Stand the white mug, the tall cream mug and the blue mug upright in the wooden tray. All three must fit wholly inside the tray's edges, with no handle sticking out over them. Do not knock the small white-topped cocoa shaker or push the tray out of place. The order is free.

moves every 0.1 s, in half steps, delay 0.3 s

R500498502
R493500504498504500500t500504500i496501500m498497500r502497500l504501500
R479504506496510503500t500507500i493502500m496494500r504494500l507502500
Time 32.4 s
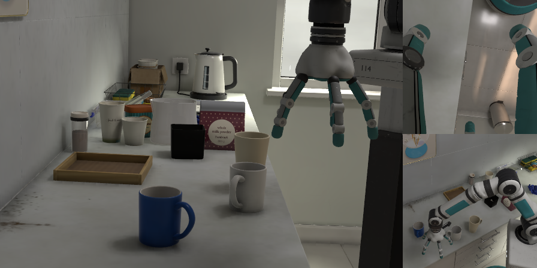C512 R554553523500600500569500427158t500410647i585472647m553573647r447573647l415472647e599428590

R459510508493518507500t500510500i491503500m494492500r506492500l509503500
R442514507492526510500t500510500i491503500m494492500r506492500l509503500
R433516509490532510500t500508500i490503500m494492500r506492500l510503500
R429518510488534513500t500506500i490503500m494492500r506492500l510503500
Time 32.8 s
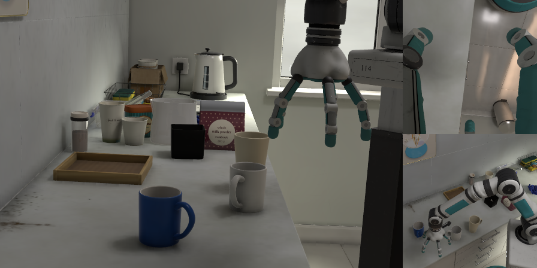C512 R551554524498600498565500424152t500416647i580474647m550568647r451568647l420474647e598428590

R427518510488534513500t500505500i490504500m494491500r506491500l510504500
R426518508488534513500t500506500i490504500m494491500r506491500l510504500
R426518508488534513500t500507500i496501500m498497500r502497500l504501500
R427518510489532514500t500507500i496501500m497497500r503497500l504501500
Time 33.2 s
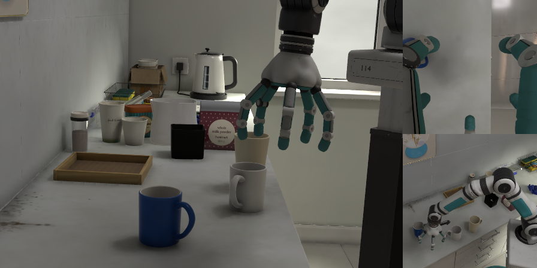C512 R536558525489599492545498411128t500426647i568478647m542558647r458558647l432478647e593430590

R428518508489532514500t500508500i497501500m498497500r502497500l503501500
R428518508488534513500t500503500i489504499m493490499r507490499l511504499
R426518508488534513500t500497500i499500500m500500499r500500499l501500500
R427518510488534513500t500499500i501500500m500501500r500501500l499500500
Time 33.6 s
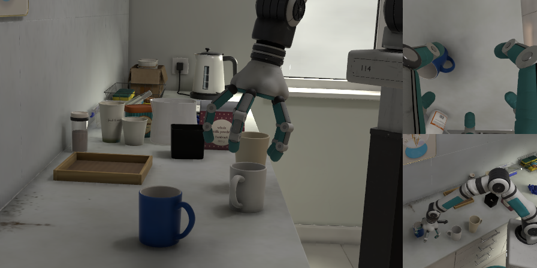C512 R519563526478597488522493403113t500435647i561480647m538552647r462552647l439480647e587434590

R431520510488534513500t500502500i499500500m499499500r501499500l501500500
R430518508488532513500t500504500i501500500m501501501r500501501l499500500
R442514507492526512500m501501500r499501500
R456510507494520509500
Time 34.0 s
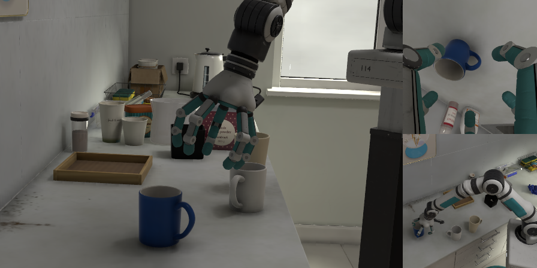C512 R503567527467593487497485401108t500435647i557481647m535549646r465549646l443481647e580440588

R474504505495514505500
hold
hold
hold
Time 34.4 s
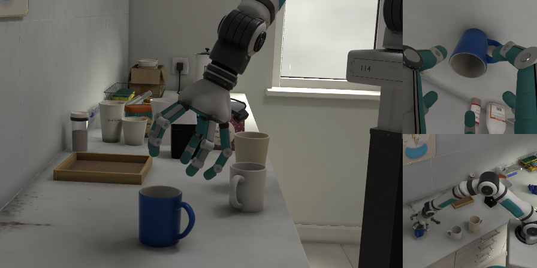C512 R491570528458590489480479404106t500439647i557482647m536549647r464549647l443482647e575446587

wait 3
R501498504
hold
hold
R498500502
R490510502
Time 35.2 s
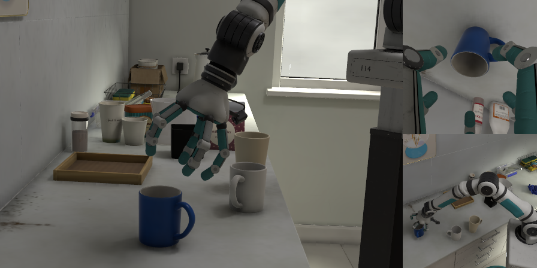C512 R491570529458590489479478405107t500439647i558482647m536550647r464550647l442481647e575447587

R482522502
R475538499500500502500
R473552499
R482558500
R492556502
